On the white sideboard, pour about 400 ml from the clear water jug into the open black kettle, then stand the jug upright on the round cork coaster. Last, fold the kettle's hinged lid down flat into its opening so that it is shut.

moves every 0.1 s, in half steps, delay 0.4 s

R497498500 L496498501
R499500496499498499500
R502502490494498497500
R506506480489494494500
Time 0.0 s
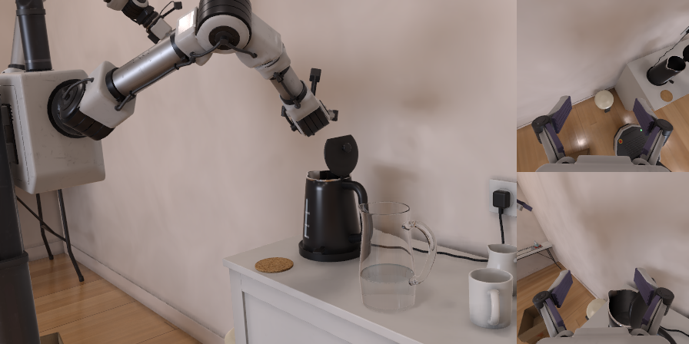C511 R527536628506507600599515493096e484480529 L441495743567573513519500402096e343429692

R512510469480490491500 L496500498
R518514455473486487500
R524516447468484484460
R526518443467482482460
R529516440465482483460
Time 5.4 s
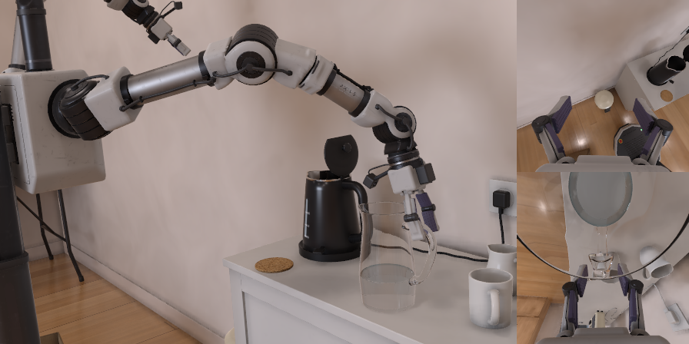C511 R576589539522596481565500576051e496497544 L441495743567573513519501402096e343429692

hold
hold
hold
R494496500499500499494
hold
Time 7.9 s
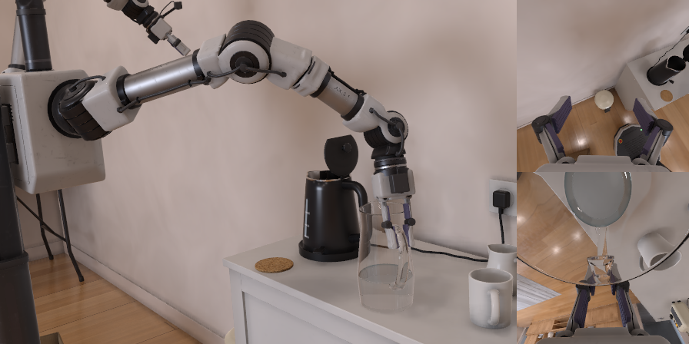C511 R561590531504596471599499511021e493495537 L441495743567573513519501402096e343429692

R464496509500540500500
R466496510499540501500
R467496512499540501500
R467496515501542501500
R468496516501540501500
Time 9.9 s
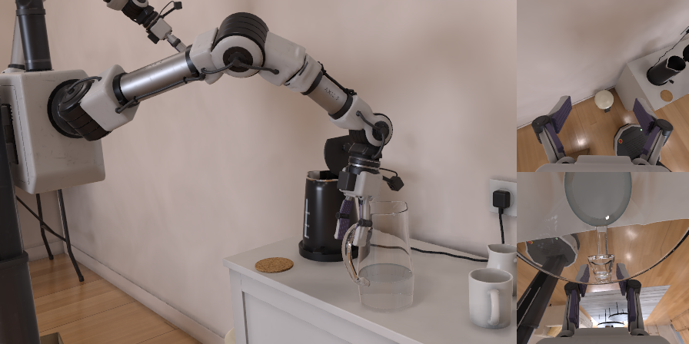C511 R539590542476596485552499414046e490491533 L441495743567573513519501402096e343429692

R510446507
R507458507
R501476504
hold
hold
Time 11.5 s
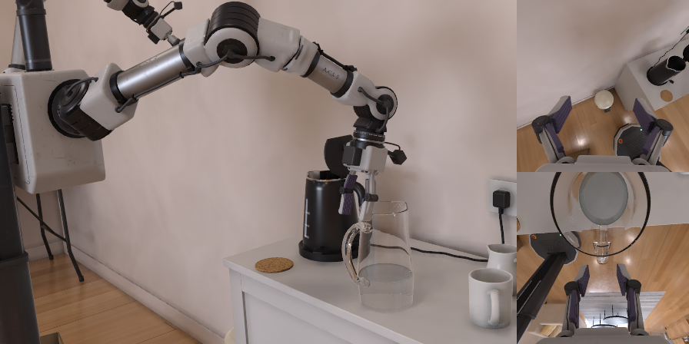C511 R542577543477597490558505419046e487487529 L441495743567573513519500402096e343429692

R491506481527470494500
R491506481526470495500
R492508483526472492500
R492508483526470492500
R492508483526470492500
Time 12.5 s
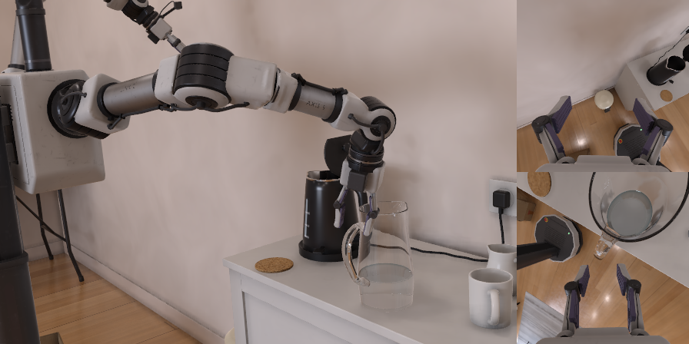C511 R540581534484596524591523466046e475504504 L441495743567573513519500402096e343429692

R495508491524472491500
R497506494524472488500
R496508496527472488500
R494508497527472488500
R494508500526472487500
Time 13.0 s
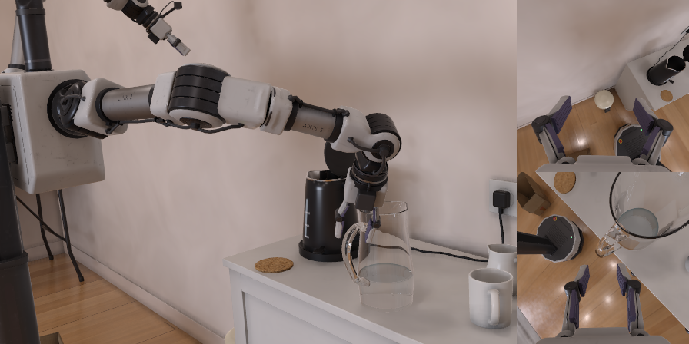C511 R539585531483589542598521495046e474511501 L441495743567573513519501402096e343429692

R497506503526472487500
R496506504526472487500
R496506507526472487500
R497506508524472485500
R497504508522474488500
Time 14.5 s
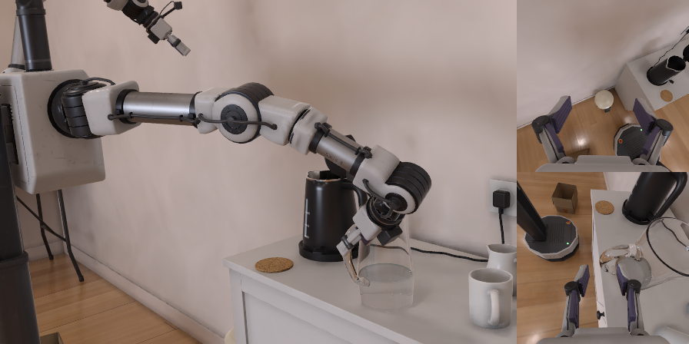C511 R540590532470565570584485551046e491522524 L441495743567573513519501402096e343429692

R482524525501496501500
R481534535500496500500
R479534539
R481528535
R482520525
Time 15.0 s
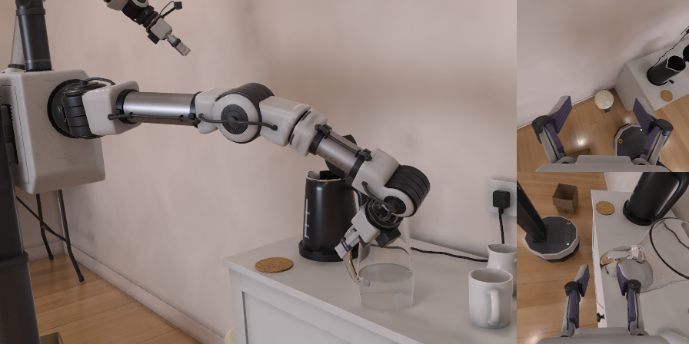C511 R539592534469564570584485552046e491522524 L441495743567573513519501402096e343429692

R488512517
R491504508
hold
hold
R497496500500500500460
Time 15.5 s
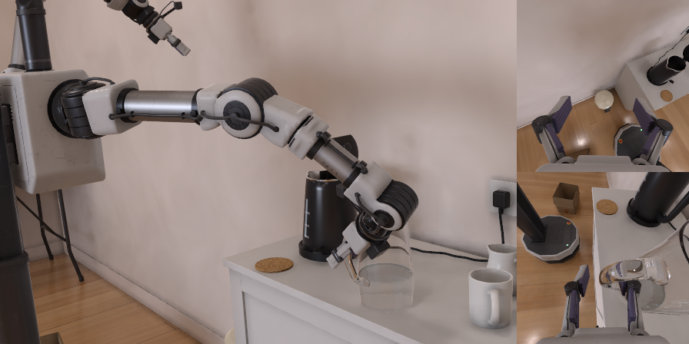C511 R535600542468564569583485553046e492520525 L441495743567573513519501402096e343429692

R497496500500500500460
R496496501500498500460
R496496501500500500476
R499496501500500497500
R497496500
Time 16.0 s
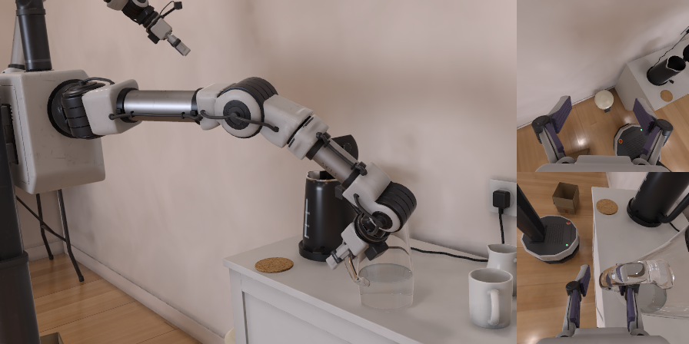C511 R535601542468565569583485553035e492519525 L441495743567573513519501402096e343429692

hold
hold
hold
hold
hold
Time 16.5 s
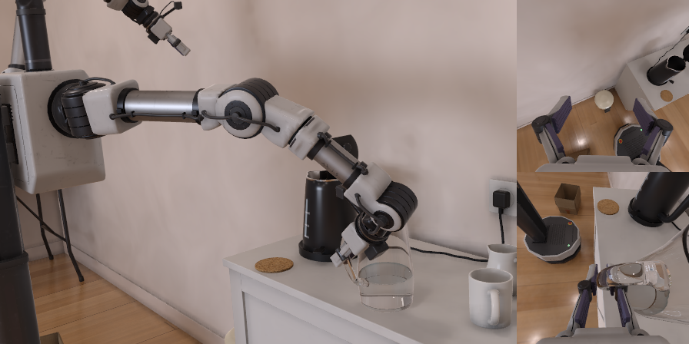C511 R535601542466565568583486554017e492520526 L441495743567573513519501402096e343429692

R499494499
hold
hold
hold
R499492499506498492500
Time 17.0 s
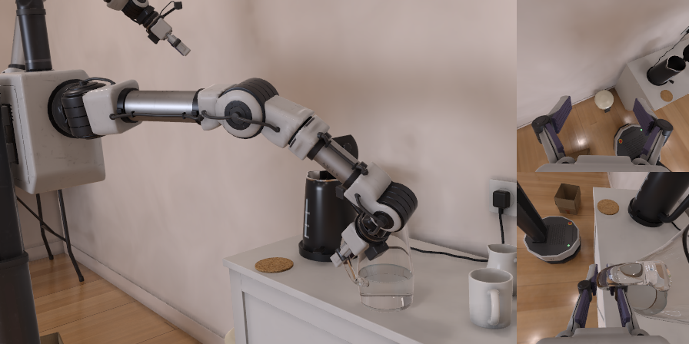C511 R535601542466565568583486554017e492520526 L441495743567573513519501402096e343429692

R499486499509494489500
R499476501513488488500
R497462503515482486500
R496446501515482486500
R494436503513484488500
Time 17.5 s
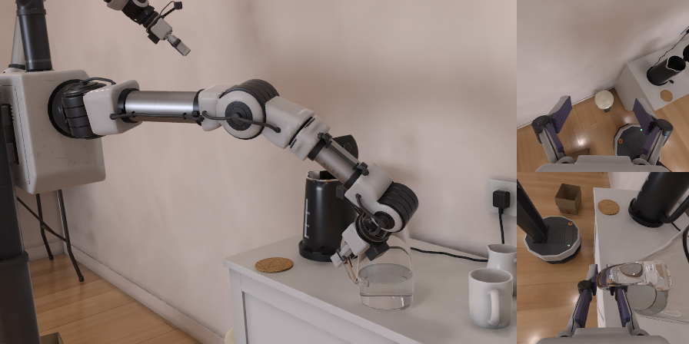C511 R535601542466564569582486555017e492520526 L441495743567573513519501402096e343429692

R496442501512490489500
R497450500510494490500
R499468499
hold
hold
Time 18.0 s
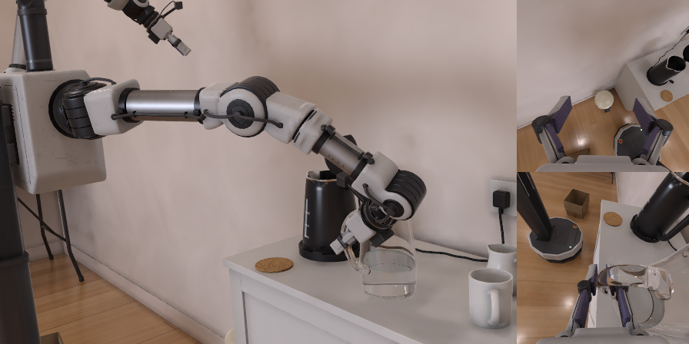C511 R535592542459560569574478563017e492519527 L441495743567573513519501402096e342429693

hold
R496490501506500489500
R494488500507500487500
R496488498507500487500
R496490498
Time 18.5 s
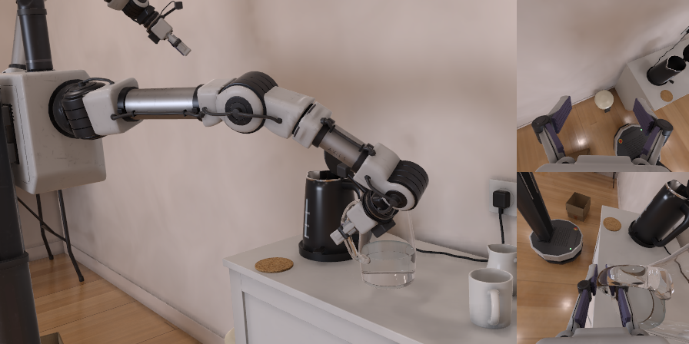C511 R535588542458559569573477564017e492517526 L441495743566573513519501402096e343429692

R497492500505500490500
R497490500505500490500
R497490500
hold
R493490504
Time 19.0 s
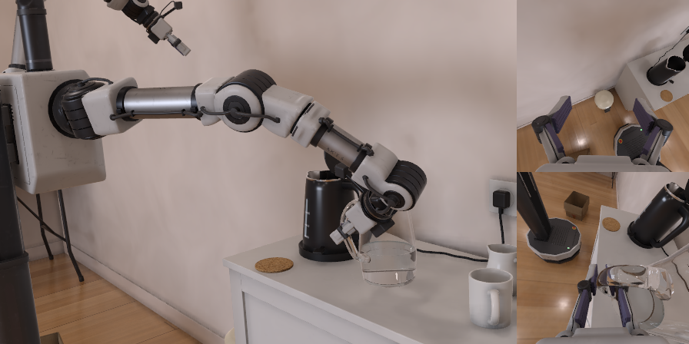C511 R535588542459559570573474564017e491516525 L441495743567573513519501402096e343429692

R490486512502500496500
R484482524499502499500
R475478535497504503500
R463472549496508504500
R455466560494512508500
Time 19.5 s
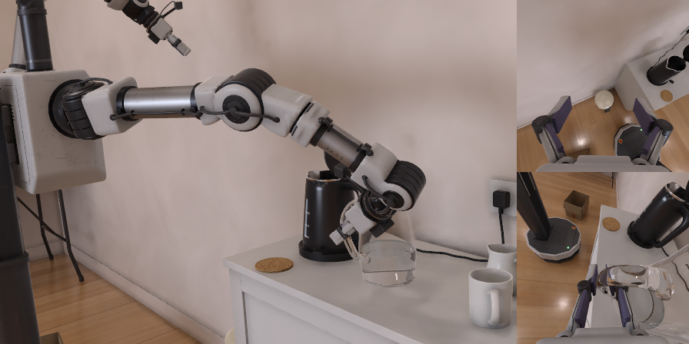C511 R535588543460559570573474564017e491515524 L441495743567573513519501402096e343429692

R446460574491514511500
R440456579490514515500
R434454582488514517500
R431452582488516519500
R430452580488516519500
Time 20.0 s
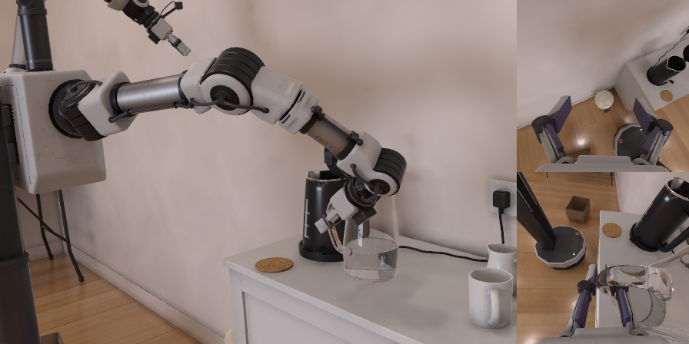C511 R529585552457561567578487561018e486506517 L441495743566573513519501402096e343429693

R429452579488516519500
R430452577488516519500
R431450579488516519500
R431448582487516521500
R435450583485518522500
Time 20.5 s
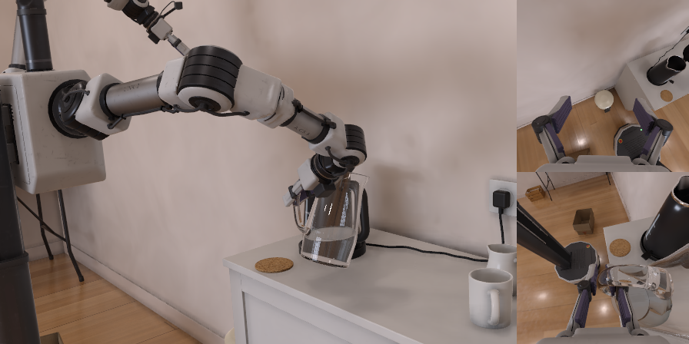C511 R511575574452561563585516550018e477504506 L441495743566573513519501402096e343429692

R441450586487518524500
R448448588489520524500
R458448589491520522500
R468448594491522522500
R480452596492524521500
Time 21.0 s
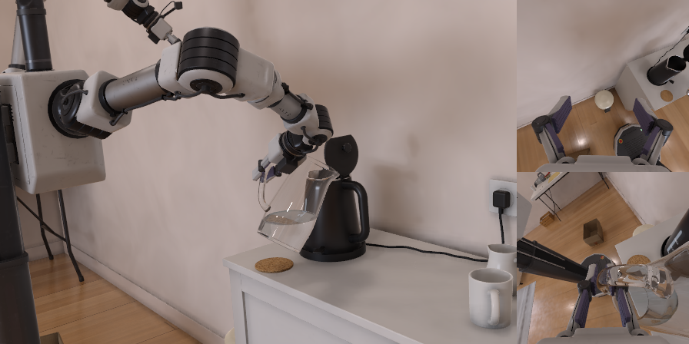C511 R495565595447558562584541534017e477497508 L441495743566573513519501402096e343429692

R490454597494526520500
R500456593497526520500
R509458588498524516500
R515460582500524514500
R521464574500522511500
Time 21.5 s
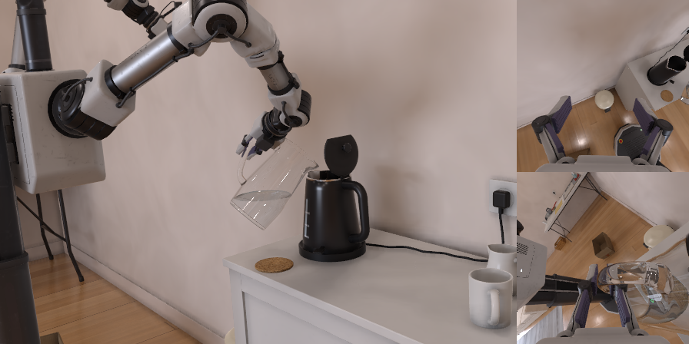C511 R487554618446550568577561516016e482475531 L441495743566573514519501402096e343429692

R522468567500520511500
R522472559500518508500
R518476549500516508500
R516478537500514506500
R512480527498510504500
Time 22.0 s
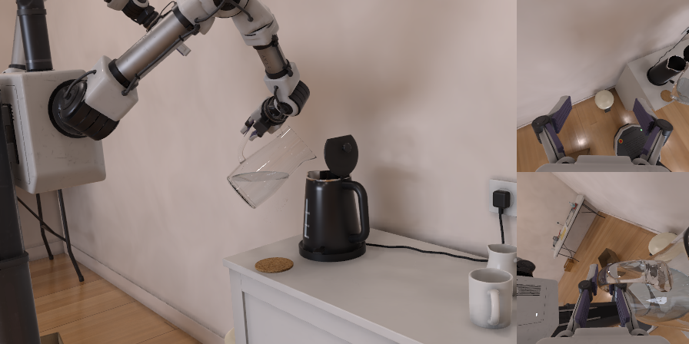C511 R490546639453543577569572502015e482463556 L441495743566573514519501402096e343429692

R508484517499508501500
R503490509499504501500
R500492503
hold
R499492499499500501500
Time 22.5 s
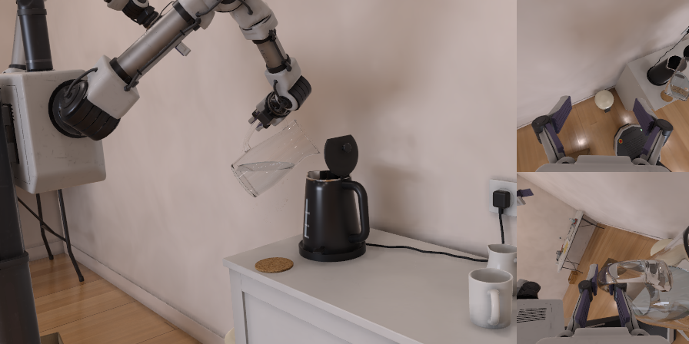C511 R495542650459540582564577495015e481460568 L441495743567573513519501402096e343429692

R496492498497500503500
R496494498496500504500
hold
hold
hold
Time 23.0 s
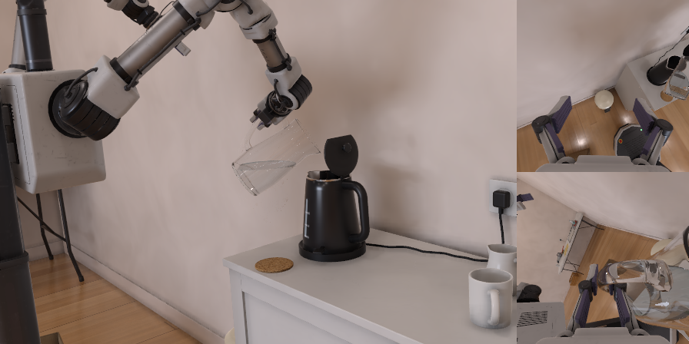C511 R495542651459540582563578494015e480460570 L441495743567573513519501402096e343429692

R497492497497500500500
hold
R499490499498502504500
R500486500500502511500
R506482500500502517500
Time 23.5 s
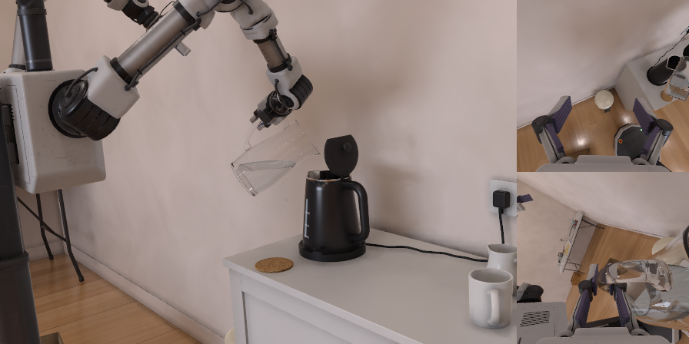C511 R495542651458540582561579493015e480460570 L441495743567573513519501402096e343429692

R513478502500500517500
R517478500502500517500
R517480498502500517500
R517482495502502517500
R516484491501502516500
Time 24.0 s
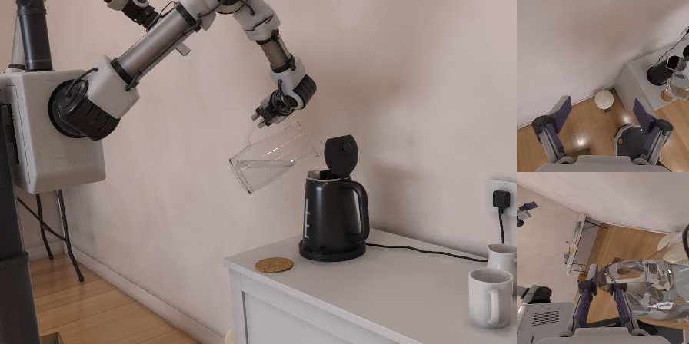C511 R497540651456537582554584492015e481461570 L441495743567573513519501402096e343429692

R510484490501500513500
R504486493500500508500
R502488496
R502488496501502504500
R502488496501500507500
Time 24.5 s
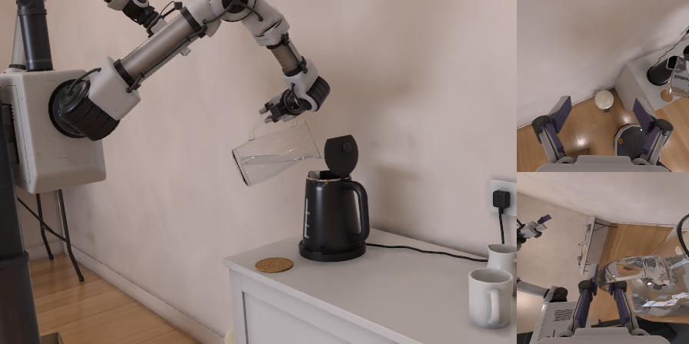C511 R502537650451528582541591494015e484465571 L441495743567573513519501402096e343429692

R500488497501500507500
R500488497501500507500
R500488497501500507500
R502488496
R502488496500500506500
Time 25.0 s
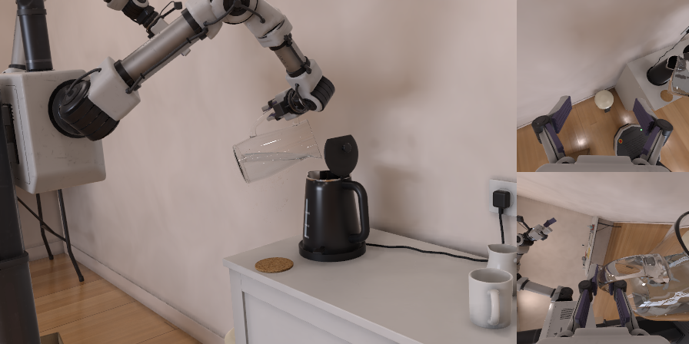C511 R504536649449525583537593494015e485466570 L441495743567573513519501402096e343429692

R500488497
R500488497501502507500
R500488497501502507500
R502488496501500507500
R502488496500500506500
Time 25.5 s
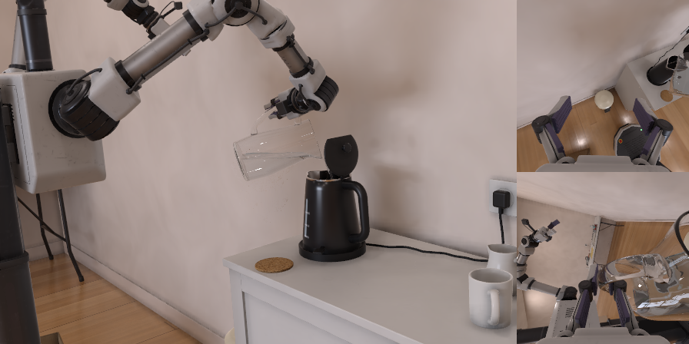C511 R505535649448523583533594495015e486467570 L441495743567573513519501402096e343429692

R502488496500500506500
R500488497501500507500
R500490497
R501490499500500506500
R503490497500500506500
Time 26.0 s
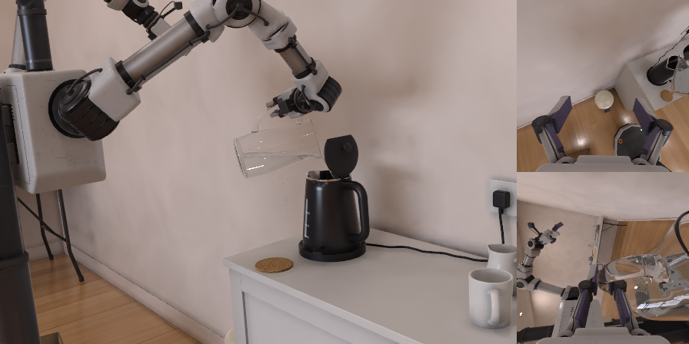C511 R506534648448520583529596495015e486468570 L441495743567573513519501402096e343429692

R502488496501500507500
R500490497
R500490497501500507500
R501488499501500507500
R501488499501500507500
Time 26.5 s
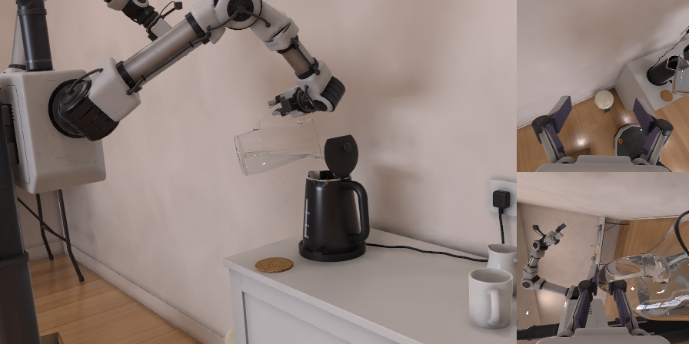C511 R508533647447518583526597495015e487469570 L441495743567573513519501402096e343429692

R501490499500502506500
R500490497500502506500
R500490497501500507500
R501488499501500507500
R501490499501500507500
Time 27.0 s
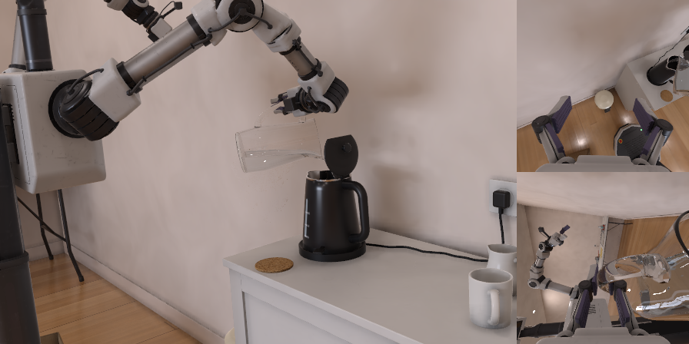C511 R509532647446515583522597496015e488471570 L441495743567573513519501402096e343429692

R501490499500500506500
R501490499500500506500
R501490499501500507500
R501490499
R500490497501500507500
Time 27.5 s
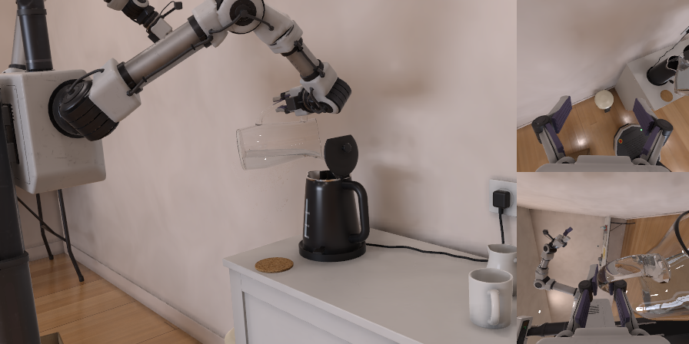C511 R511531647446513583518598497015e488471570 L441495743567573513519501402096e343429692

R501490499
R501490499501500507500
R501490499501500507500
R501492499500500508500
R501492499
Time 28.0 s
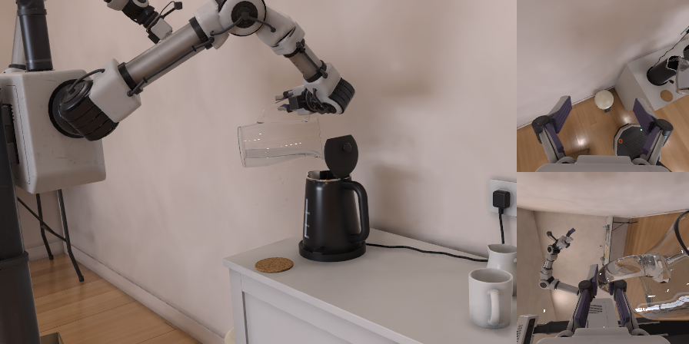C511 R512530646445510583514599497015e489473571 L441495743567573513519501402096e343429692

R500492497500502506500
R497492500501502504500
hold
hold
hold
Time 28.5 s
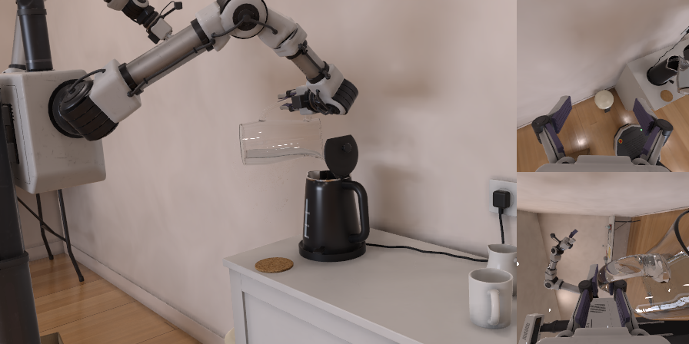C511 R514529646445508583511599497015e490474571 L441495743567573513519501402096e343429692

hold
hold
hold
hold
hold
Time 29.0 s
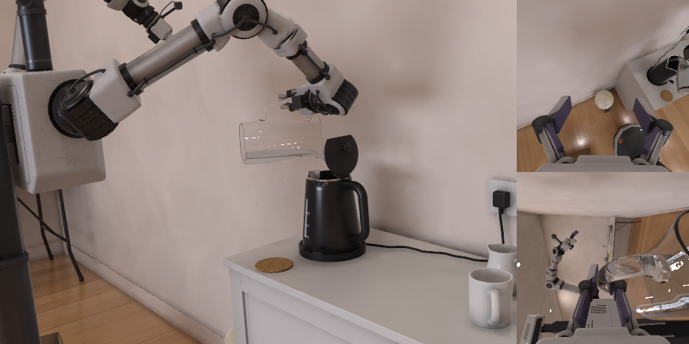C511 R514529646445508583510599498015e490474571 L441495743567573513519501402096e343429692

hold
hold
R492496500501500499500
R486498500502498496500
R476504501499498490500
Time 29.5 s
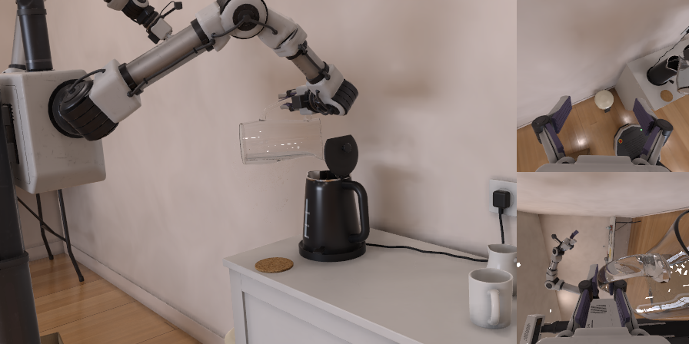C511 R514529646445508583510599498015e490474571 L441495743567573513519501402096e343429692

R470508503498500486500
R462514503496500479500
R456516503496498476500
R453520503495498472500
R452522504495498472500
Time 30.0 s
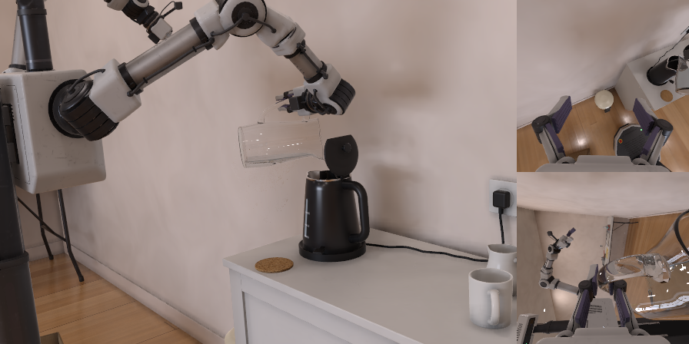C511 R511531646446511583517599498015e489473571 L441495743567573513519501402096e343429692

R452520502494498470500
R452520499495496469500
R454522492495492469500
R455526485497488470500
R455530473497484470500
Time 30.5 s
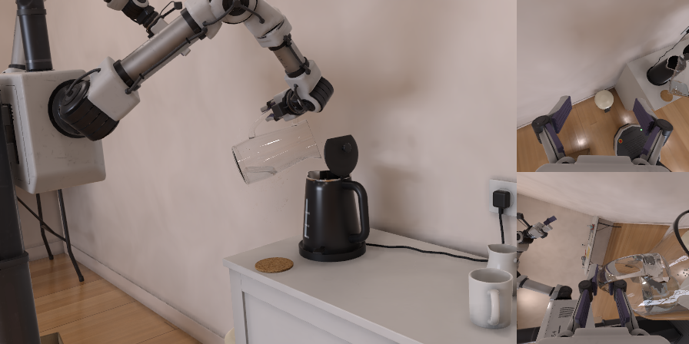C511 R501537648451527583541591495015e485466568 L441495743567573513519501402096e343429692

R459532465499480470500
R462534457499474470500
R466534452501472472500
R470536448504470472500
R472536447505470473500
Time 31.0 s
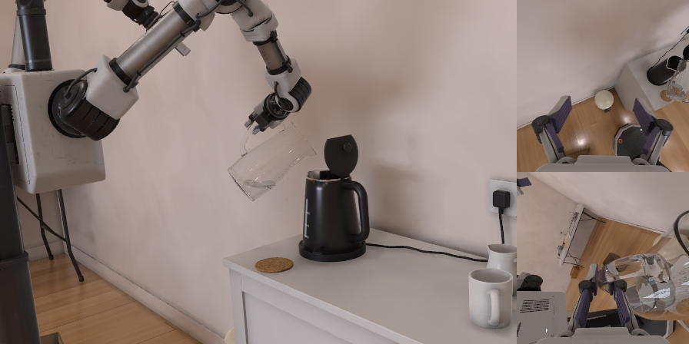C511 R491545644454543578565576497015e481461565 L441495743567573513519500402096e343429692

R476538446506470472500
R479536446509472472500
R483536447512472472500
R486536450513472473500
R487536452516470474500
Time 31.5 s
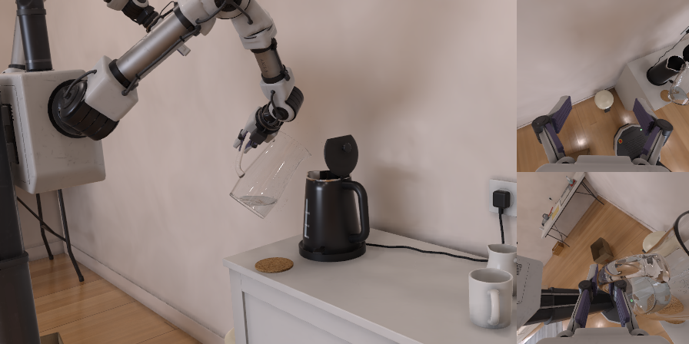C511 R484555632448553567580558516015e483464557 L441495743567573513519500402096e343429692

R491536453519472474500
R493534455519472474500
R497534456519472474500
R497534459520472475500
R498534460523472478500
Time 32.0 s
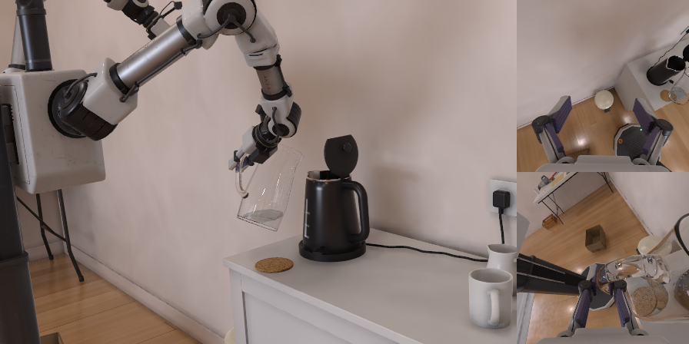C511 R480565620445556561583536542015e485472545 L441495743567573513519500402096e343429692

R497534462523472478500
R498530463525472479500
R499530467525472479500
R501526472525474482500
R502522476522478482500
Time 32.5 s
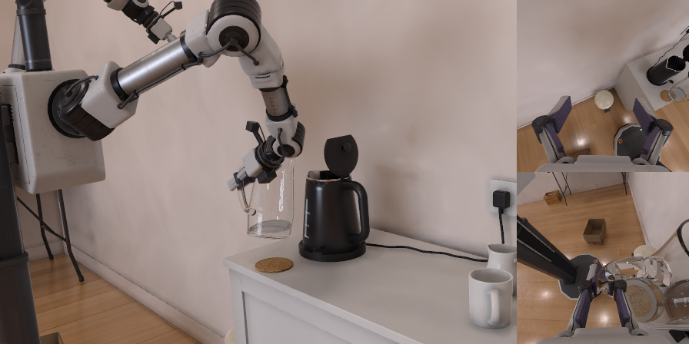C511 R480574611442556558576514563015e488482536 L441495743567573513519500402096e343429692

R502516482519482485500
R499510487514486489500
R499504493510490493500
R497498497506496494500
hold
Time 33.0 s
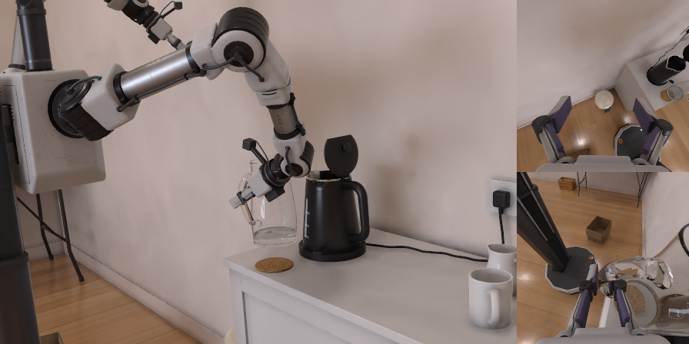C511 R481583602436553555560489580015e490489535 L441495743567573513519501402096e343429692

hold
hold
hold
hold
hold
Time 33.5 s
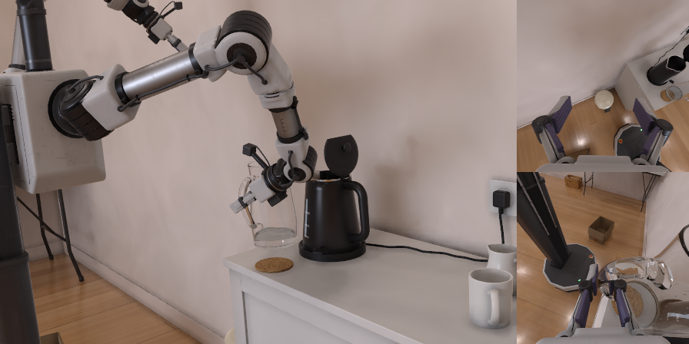C511 R481585601434553553555485582015e491490537 L441495743567573513519501402096e343429692

R499500501504498496500
R499510501506496497500
R497524500506494500500
R497536500
R499544499503496497500
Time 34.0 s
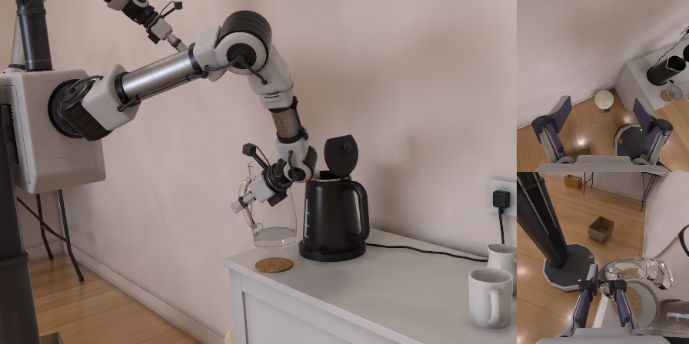C511 R481585601434553554555485582015e491490537 L441495743567573513519501402096e343429692

R499542499
R499532499
R496520498
R497510500
R497502500
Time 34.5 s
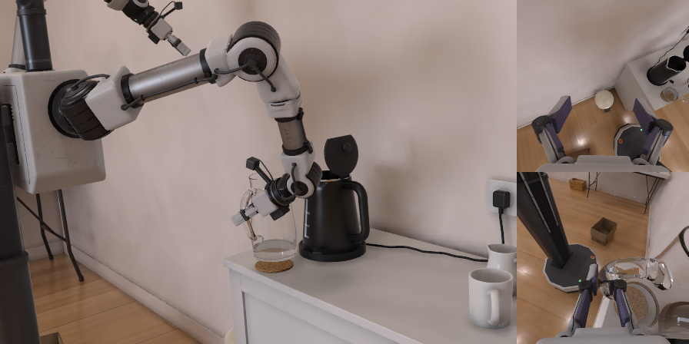C511 R481594601430551551552486584015e496495547 L441495743567573513519501402096e343429692

hold
hold
R499498501504500496500
hold
hold
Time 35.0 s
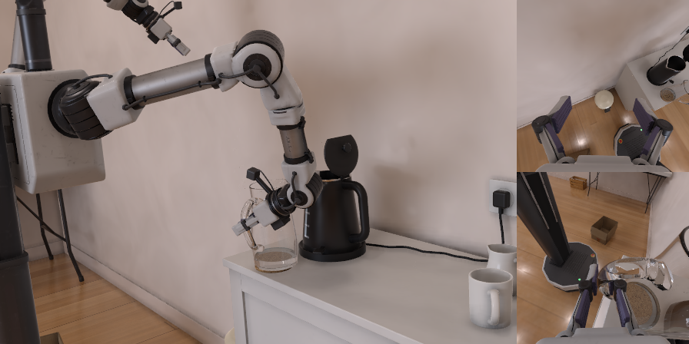C511 R481599601431551551552485584015e498499552 L441495743567573513519501402096e343429692

hold
R497494500500500500500
hold
hold
hold
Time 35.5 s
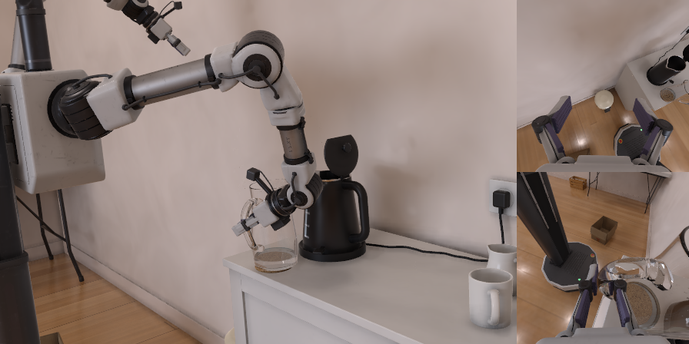C511 R481599601431551551552485584015e498499552 L441495743567573513519501402096e343429692

R496494498500500500500
hold
R497494500501500499500
hold
hold
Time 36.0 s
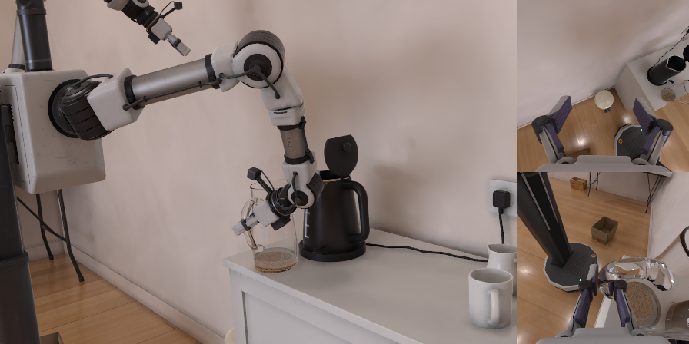C511 R481599601430550551552486584015e498499552 L441495743567573513519501402096e343429692

R497498500503500497529
hold
hold
hold
hold
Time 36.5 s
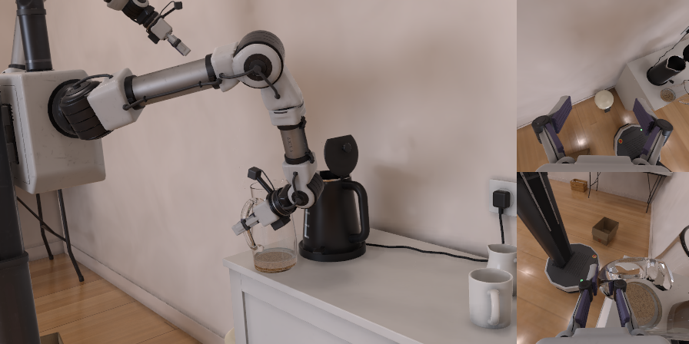C511 R481599601430550551552488584015e498499552 L441495743567573513519501402096e343429692

hold
R500498500500500497500
R504496496503500494500
R513488488504500493500
R526478478
